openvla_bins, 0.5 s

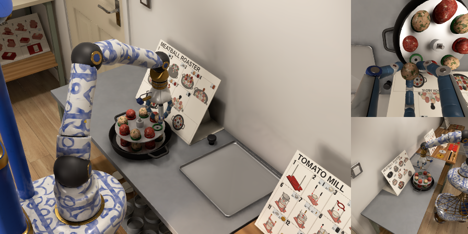R -61 1 1783, -2 80 60, -13 -60 79, 33, tips 0 -24 146, 22 12 146, -20 12 146. Base. Camera 1235, 0 -79 -61

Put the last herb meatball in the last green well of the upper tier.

119 120 136 128 128 128 33 128 128 128 128 128 128 128 128 128 128 128 128
